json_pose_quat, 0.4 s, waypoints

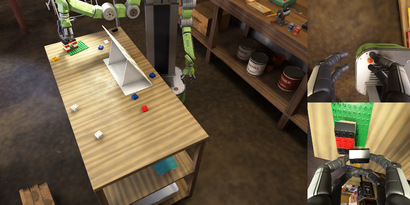R 273 -717 932, 18 -18 -97, 69 72 0, 41, tips 18 -26 146, 18 31 146, -18 5 140, -18 -5 140. L 249 206 442, 0 0 -100, 0 -100 0, 49, tips 18 33 146, 18 -33 146, -18 -33 146, -18 33 146. Base. Camera 1816 -148 1865, -68 2 -73, 5 100 -2
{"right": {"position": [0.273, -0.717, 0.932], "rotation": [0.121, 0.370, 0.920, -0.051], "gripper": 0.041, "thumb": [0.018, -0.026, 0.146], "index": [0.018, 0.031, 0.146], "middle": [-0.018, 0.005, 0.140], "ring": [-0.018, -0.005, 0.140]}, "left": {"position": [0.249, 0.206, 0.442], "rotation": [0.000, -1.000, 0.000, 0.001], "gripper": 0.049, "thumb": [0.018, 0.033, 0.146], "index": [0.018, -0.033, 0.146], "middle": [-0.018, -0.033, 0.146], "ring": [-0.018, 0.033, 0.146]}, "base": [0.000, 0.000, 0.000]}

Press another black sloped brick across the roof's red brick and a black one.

{"right": {"position": [0.220, -0.718, 0.924], "rotation": [0.118, 0.427, 0.895, -0.058], "gripper": 0.026, "thumb": [0.018, 0.006, 0.132], "index": [0.018, -0.015, 0.125], "middle": [-0.018, -0.014, 0.129], "ring": [-0.018, 0.015, 0.127]}, "left": {"rotation": [0.000, -1.000, 0.000, 0.000], "gripper": 0.050, "thumb": [0.018, 0.033, 0.147], "index": [0.018, -0.033, 0.147], "middle": [-0.018, -0.033, 0.147], "ring": [-0.018, 0.033, 0.147]}}
